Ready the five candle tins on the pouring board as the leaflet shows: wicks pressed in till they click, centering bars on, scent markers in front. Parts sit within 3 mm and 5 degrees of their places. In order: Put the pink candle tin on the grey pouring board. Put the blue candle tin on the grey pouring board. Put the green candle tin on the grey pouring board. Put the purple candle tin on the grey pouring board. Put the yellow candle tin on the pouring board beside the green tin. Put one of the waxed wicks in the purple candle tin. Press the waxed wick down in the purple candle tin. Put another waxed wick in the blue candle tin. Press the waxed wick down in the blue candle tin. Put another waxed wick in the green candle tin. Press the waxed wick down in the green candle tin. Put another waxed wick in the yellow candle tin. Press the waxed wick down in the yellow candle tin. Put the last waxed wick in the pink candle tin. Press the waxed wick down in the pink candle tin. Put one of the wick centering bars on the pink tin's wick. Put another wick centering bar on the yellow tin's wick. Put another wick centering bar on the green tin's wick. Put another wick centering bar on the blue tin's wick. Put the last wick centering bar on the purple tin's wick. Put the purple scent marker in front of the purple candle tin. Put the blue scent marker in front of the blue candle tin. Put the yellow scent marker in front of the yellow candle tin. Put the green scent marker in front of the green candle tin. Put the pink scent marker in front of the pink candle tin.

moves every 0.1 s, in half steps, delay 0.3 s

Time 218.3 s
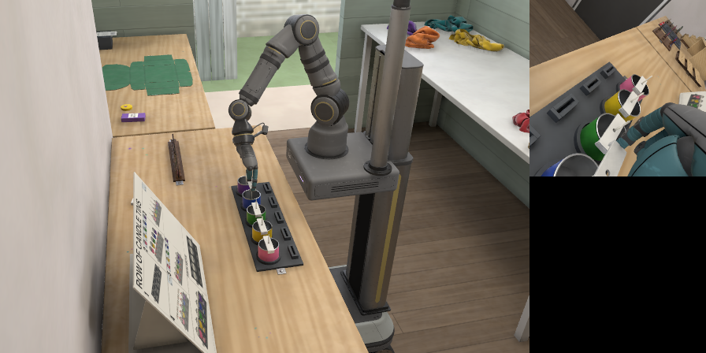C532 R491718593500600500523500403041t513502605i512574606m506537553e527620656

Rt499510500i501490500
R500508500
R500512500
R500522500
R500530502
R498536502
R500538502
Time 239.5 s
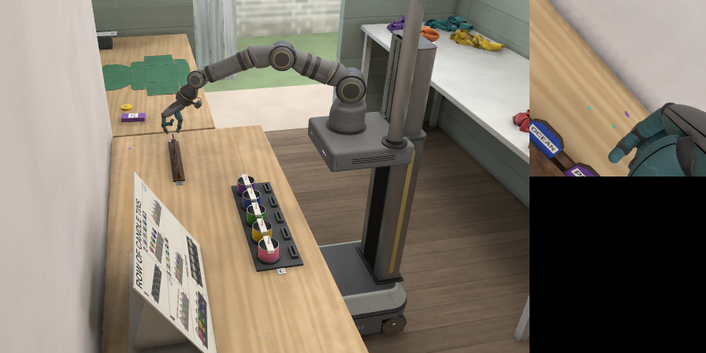C532 R415726691500600500402500478014t512521604i513558605m505536562e514655698

R500506500i500498500
R502514500t501513497i501488497m500500499
R502522500t500503500i500497500m500500501
R502526500t500509498i501492498m500500499
R500524500t499496502i499504502m500500501
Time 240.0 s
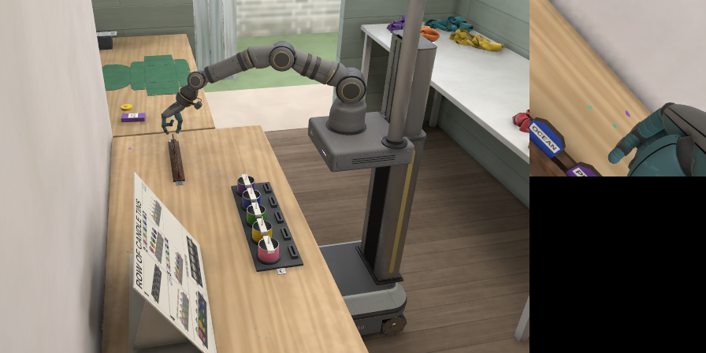C532 R415727691500600500402500478005t513527603i513552604m505536562e514656698

R500520500t501504499i501495499m500500499
R500514500t501514495i502486495m500500498
Rt500497501i500502501m500500501
Ri499507502
Rt499490503i498510503
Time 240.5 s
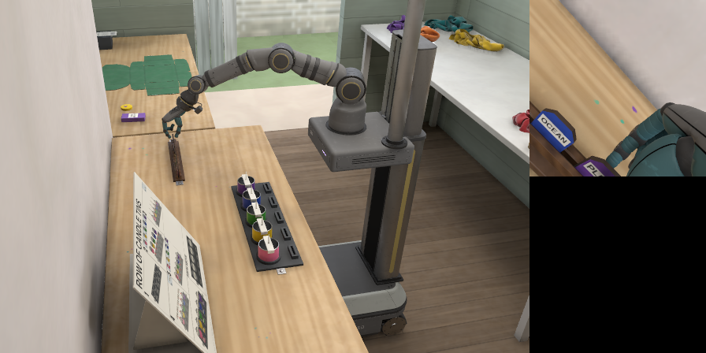C532 R415731691500600500402500478000t513531603i514547603m506536561e513657698

Rt500495501i499505501
Ri500502500
hold
Rt500501500
hold
R502498500
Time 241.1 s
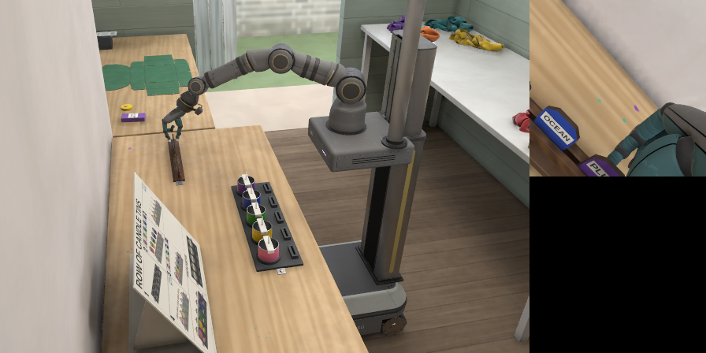C532 R415732691500600500402500478009t513525605i513555605m506536563e513658698

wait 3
R500500500
hold
hold
Rt500506500i500495500
hold
Rt500506500i500495500
Rt500506500i501495500
Rt500505500i501495500
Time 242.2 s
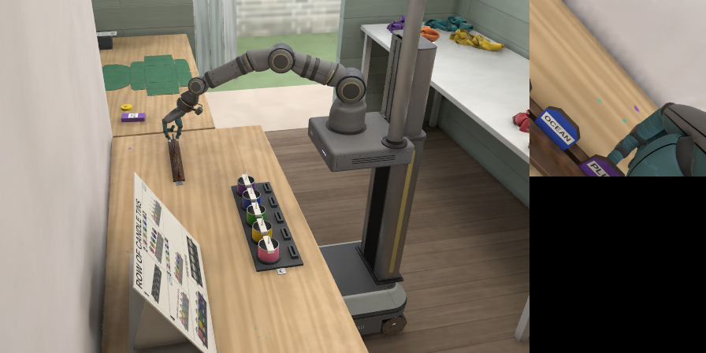C532 R415732690500600500402500478003t513528605i513552605m506536563e513657698

Rt500506500i501495500
Rt500503500i500495500
Rt500505498i500495498m500500499
Rt501506497i501494497m500500497
Rt500508497i501494497
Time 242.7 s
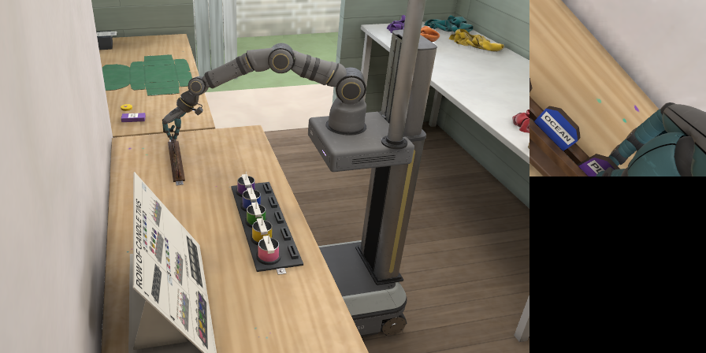C532 R415731690500600500402500478000t513533605i514547606m506536563e513657698

Rt500509498i501492498m500500497
Rm500500497
R500492500
R500482500
R500468500t501508497m500500498
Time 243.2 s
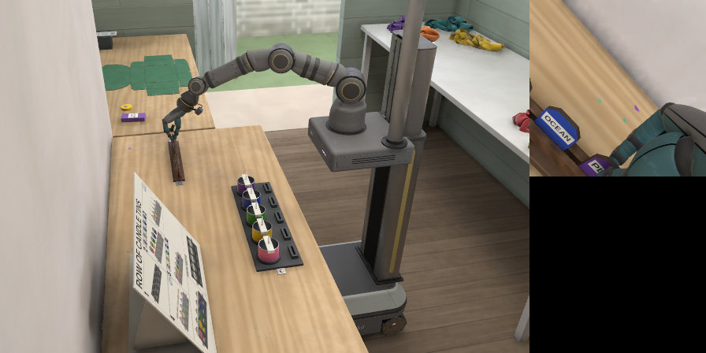C532 R415731690500600500402500478000t512534605i513547606m506537559e513657698

R500452500
R502430500
R502404500
R519390494
R544390483
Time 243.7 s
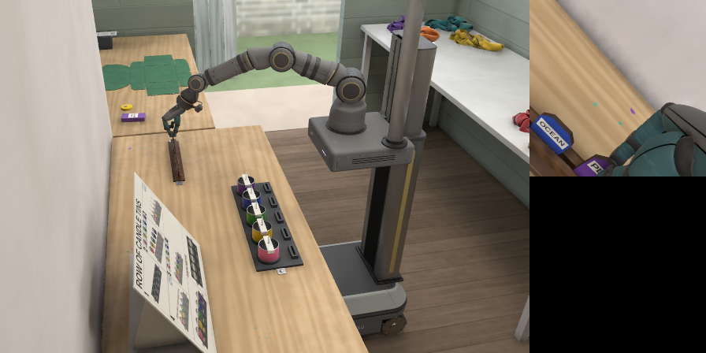C532 R415726690500600500402500478000t512535605i513547606m506537556e514654698

R578410468
R607442457
R626470449
R637490444
R639498443
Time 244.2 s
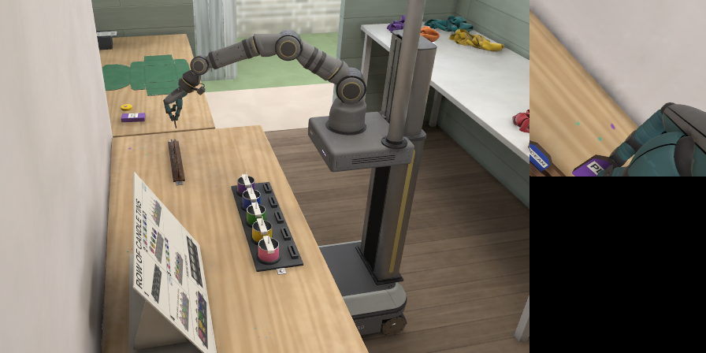C532 R423708687499600500402499478000t512534605i513546606m506537556e524639696

R641500443
R641500441
R640500437
R636502432
R633502428
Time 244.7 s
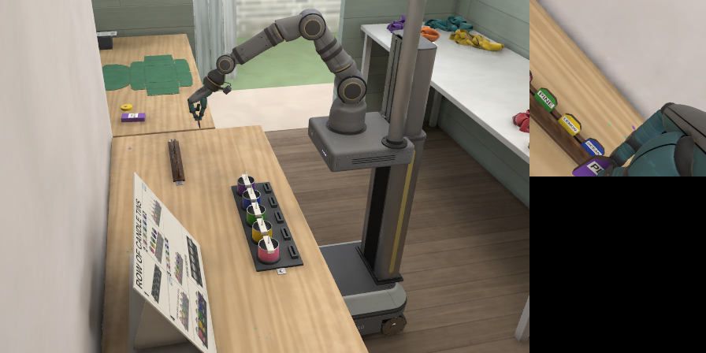C532 R449706676499600500402499478000t512534605i513546606m506537556e543623692

R627502421
R622500415
R615500404
R608500397
R597500388
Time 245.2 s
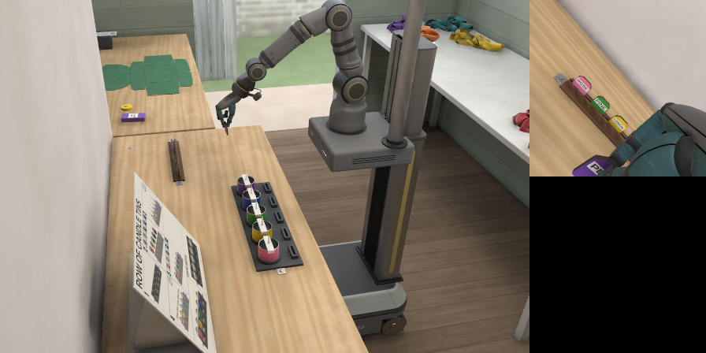C532 R474706662499600500402499478000t512535605i513546606m506537556e561616689

R585500380
R576500373
R569500367
R565510368
R560528374
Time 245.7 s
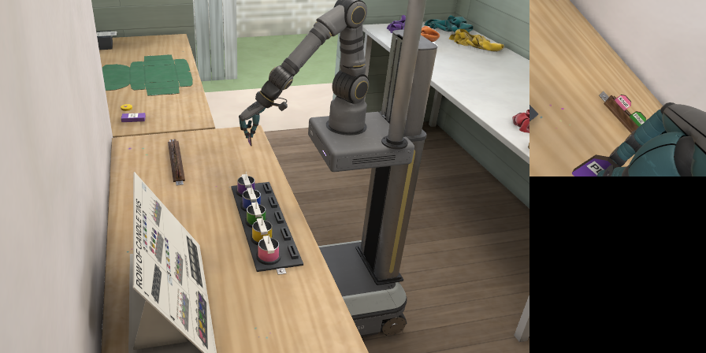C532 R492706641500600500403500478000t512535605i513546606m506537556e568615689

R549558397
R532590431
R516604464
R508600485498498500500
R502578496
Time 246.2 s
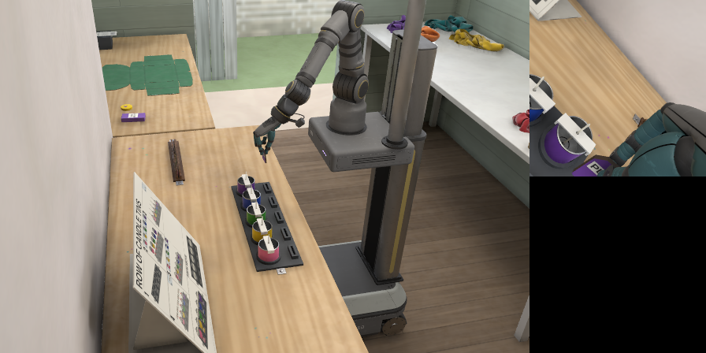C532 R502713619500600500402500478000t512535605i513546606m506537556e563617678

hold
R500522502
hold
hold
hold
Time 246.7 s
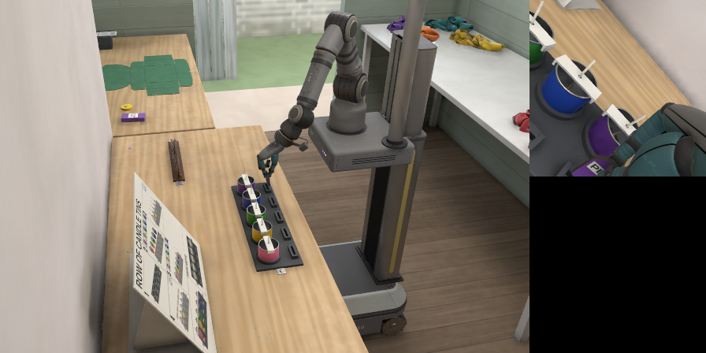C532 R503727616500600500403500477000t512535605i513546606m506537556e558622669

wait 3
R498500502
hold
hold
R500502504497510512500
R502504504492518521500t502507498i501491497
R502508504491518523500
R502512500
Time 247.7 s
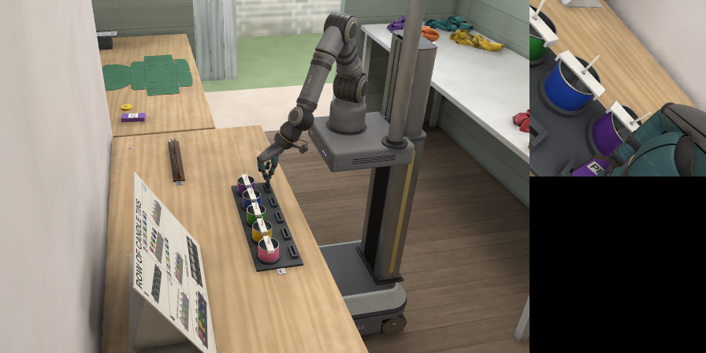C532 R503727617499600499402499478000t512535605i513546606m506537556e558622668

R500518500
R498524500
R498520502
R498512502
hold
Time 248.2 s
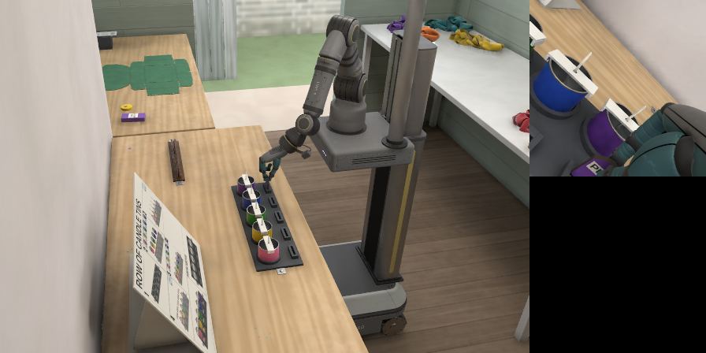C532 R503730617489599496402489486000t513534605i513546606m506537556e559623664

hold
hold
Rt501506498i501494498
Rt500502499i500498499
Rt500499500i500501500
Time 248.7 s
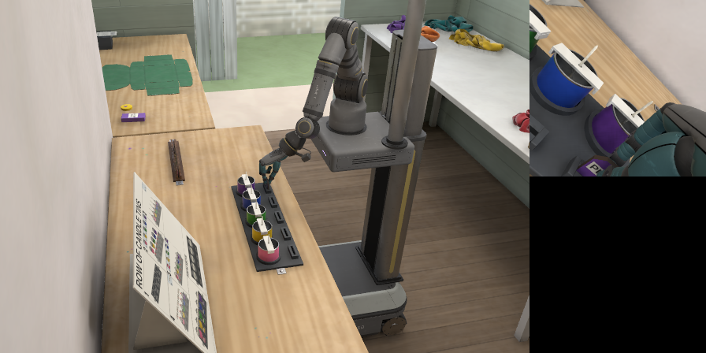C532 R503732617489599496402489486000t513534605i513546606m506537556e559624663

Rt500499500i500501500
Rt500498500i500502500
Rt500497500i499502500
Rt500494500i499505500m500500501
Rt500493499i499506499m500500502
Rt501495499i500504499m500501503
Rt500498499m500501503
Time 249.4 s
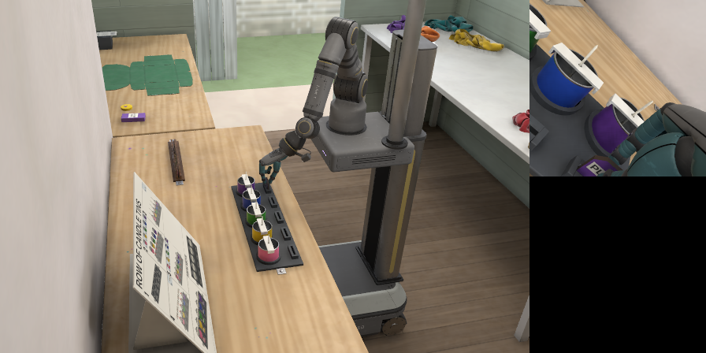C532 R503732617489599496402489486002t512529605i513550606m506537557e559624663

Rm500501503
hold
hold
R500500502m500500501
R502500502
hold
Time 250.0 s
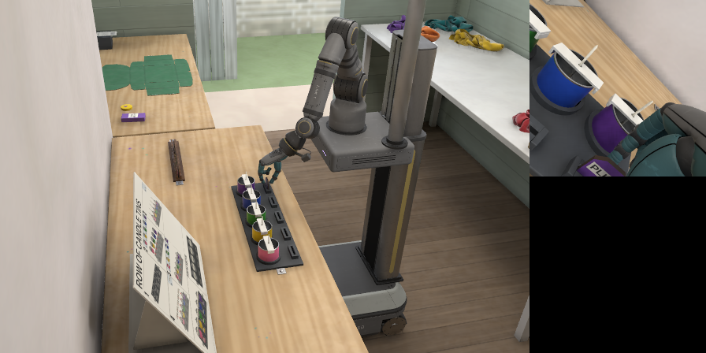C532 R503732617489599496402489486007t512526604i513553605m506538561e559624663

R504496502m500499501
R502484502
R502466502
R498436502
R493412505
R470402521
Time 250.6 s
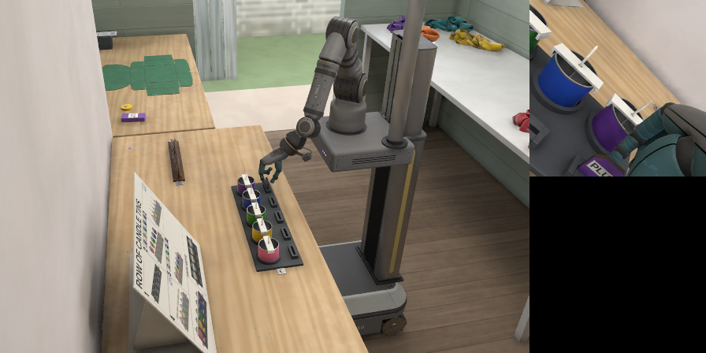C532 R504729617489599496402489486007t512526604i513553605m506537562e559623664

R443408540500498498500
R413432559500498496500
R394460573502496496500
R383482582502496496500
R376494587502496496500
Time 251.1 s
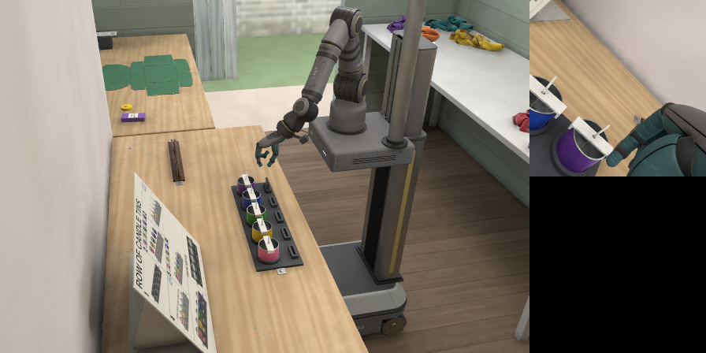C532 R496713622490599496402490485007t512526604i513553605m506537562e563618676

R374496587500496496500
R374498589500496496500
R374498589500496496500
R374498589
R372498589502496496500
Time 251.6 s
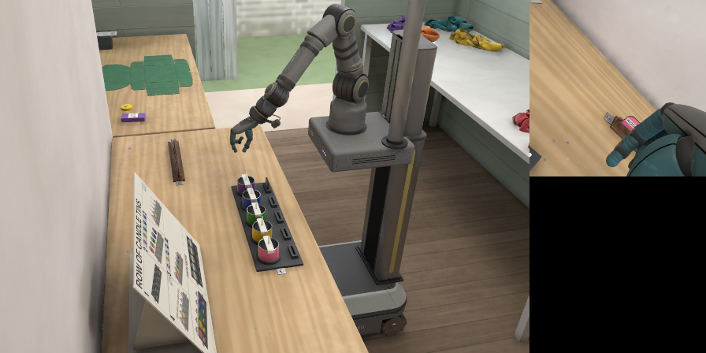C532 R476712636493600497402493483007t512526604i513553605m506537562e556619678

R374498589
R373498591502496496500
R373498591500496496500
R373498591500496496500
R374498589500496496500
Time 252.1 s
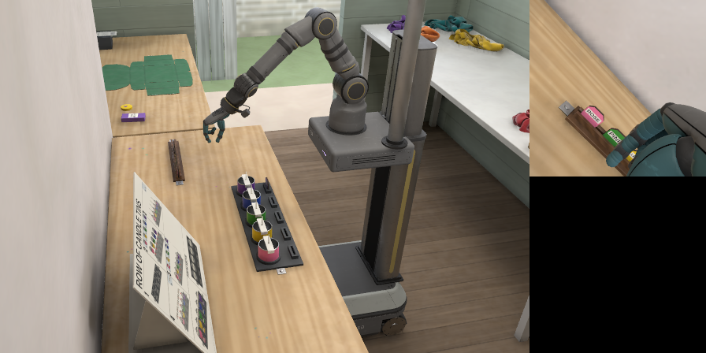C532 R452712653496600499402496481007t512526604i513553605m506537562e540624687

R376500587
R378508585500496498500
R393534577500498498500
R413560565500498498500
R445578542
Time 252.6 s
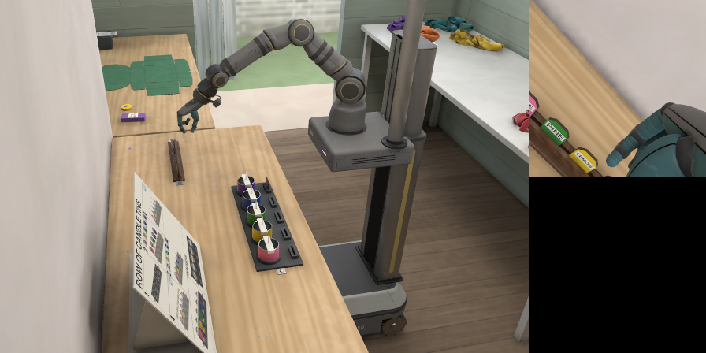C532 R429712669499600500402499478007t512526604i513553605m506537562e524638699

R469578525
R489556509
hold
hold
R500504500
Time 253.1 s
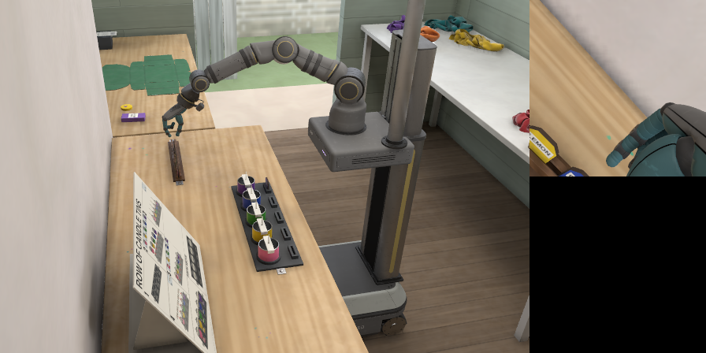C532 R418724677501600500403500477007t512526604i513553605m506537562e515653702

hold
hold
R500506500t500499500i499501500
R502514498
R502524498i500501500
R502528498
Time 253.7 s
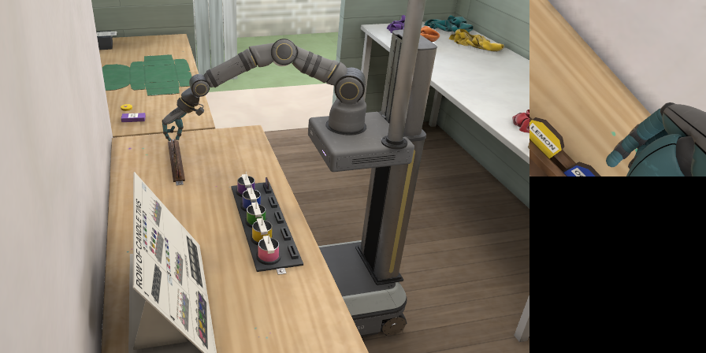C532 R418726677500600500403500478007t512526604i513553605m506537562e515654702

R500526500
R500520500
hold
hold
hold
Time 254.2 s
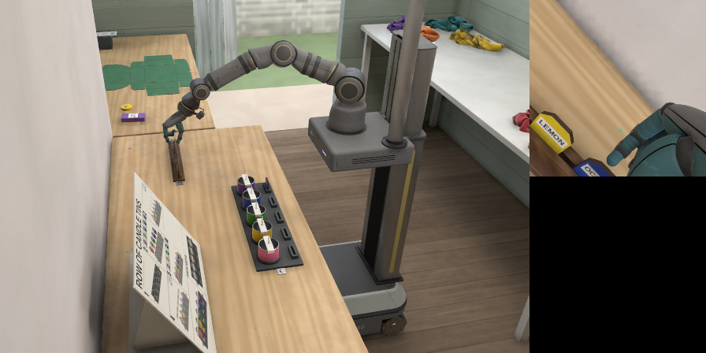C532 R418730677500600500403500478008t512525604i513554605m506537562e514656702

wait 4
R502500500
hold
hold
hold
Rt501502500i500498500
Rt500504500i500496500
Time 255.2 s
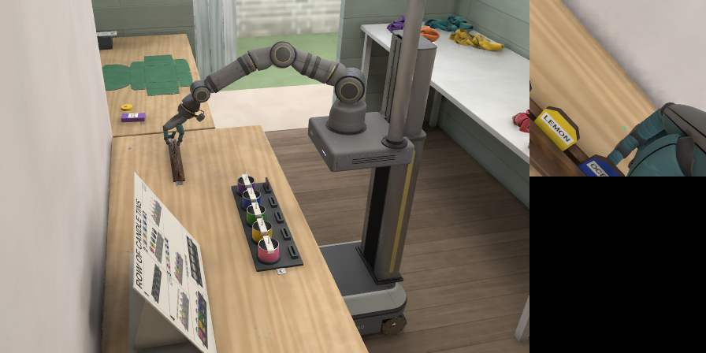C532 R418731677500600500403500478008t512525604i513554605m506537562e514656702

hold
Rt500504500i500496500
Rt500503500i500496500
Rt500503500i500496500
Rt500503500i501495500
Rt500503500i501495500
Rt500504501i501495500
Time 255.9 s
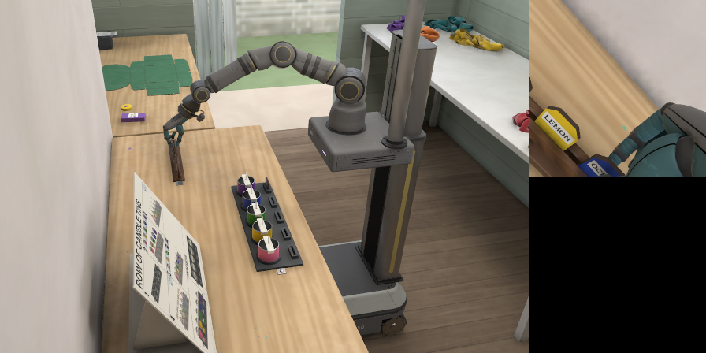C532 R418731677500600500403500478000t513530604i513549605m506537562e514656702

Rt500501500i500498499
Rt501505498i501494497m500500498
Rm500500497
Rt501508498i501493498
Rt500507498m500500497
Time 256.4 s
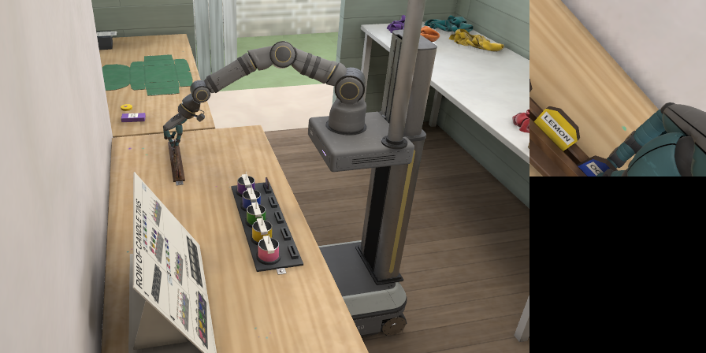C532 R418731677500600500403500478000t513532605i514545606m506537562e514656702

R500496500m500500497
R500488500
R500476500
R500458500
R502442500
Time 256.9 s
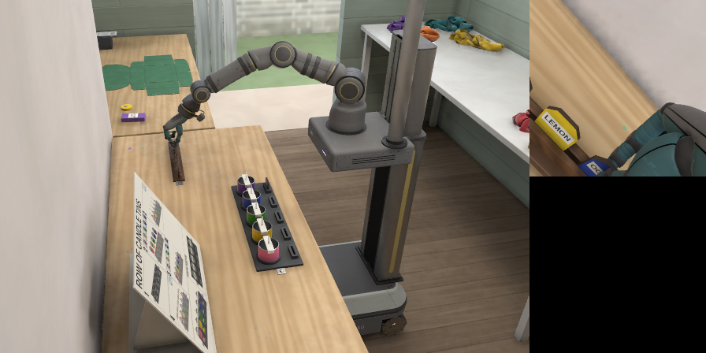C532 R418731677500600500403500478000t513533605i514545606m506537558e514656702

R502416500
R506396497
R524388479
R549396459
R576428434
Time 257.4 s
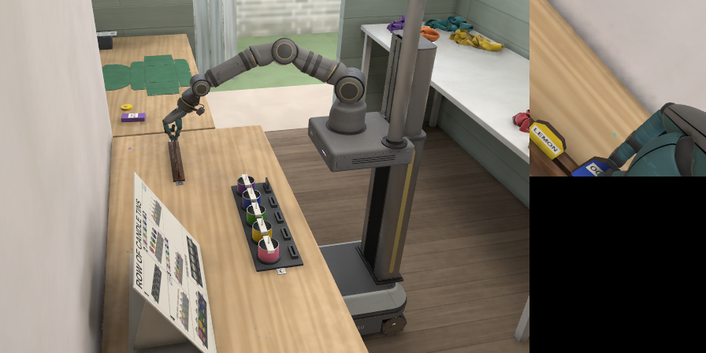C532 R418720677500600500403500478000t512533604i514545606m506537557e517651702

R595458418
R607482407
R611494403e567430459
R613498404e567440455
R613500404e567448453
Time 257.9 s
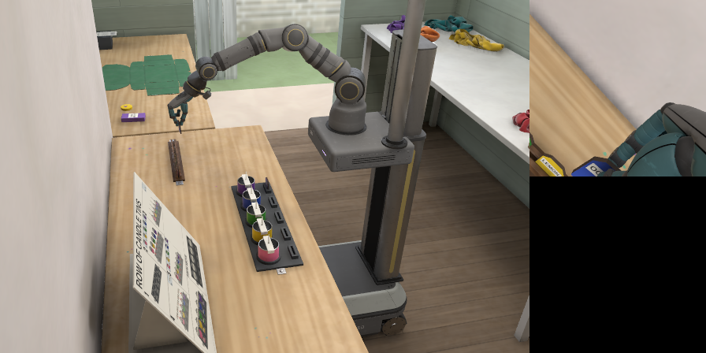C532 R429707667499600500403499477000t512533604i514545606m506537557e527635697

R615500402e566454451
R615498402
R613498402
R613500402
R613500402
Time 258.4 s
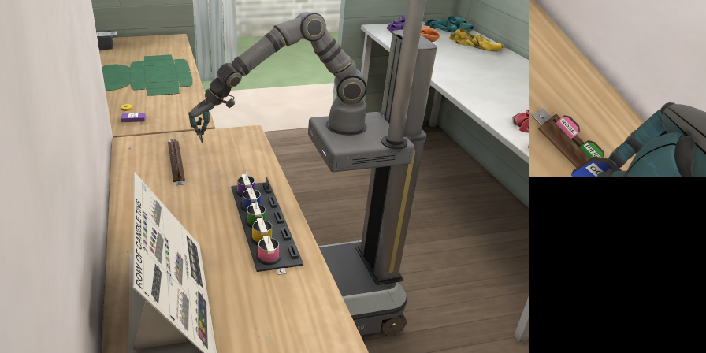C532 R450706648499600500403499478000t512533604i514545606m506537557e539625688

R613500402
R613500402
R611500401
R611500403
R611498403t502506498i501493498m500500499
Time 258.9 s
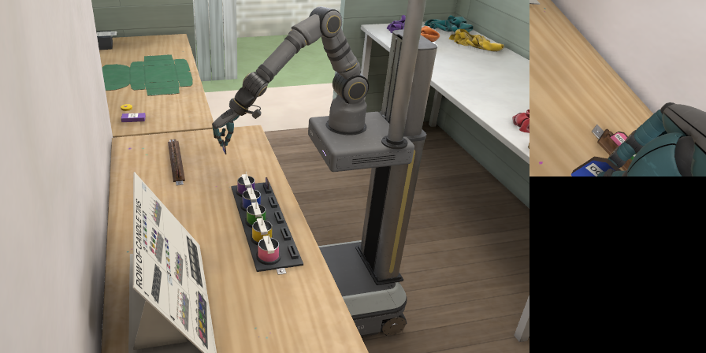C532 R473706627500600500403500478000t512533604i514545606m506537557e550620681

R613500404
R611502403
R607520407
R598542414
R571574437
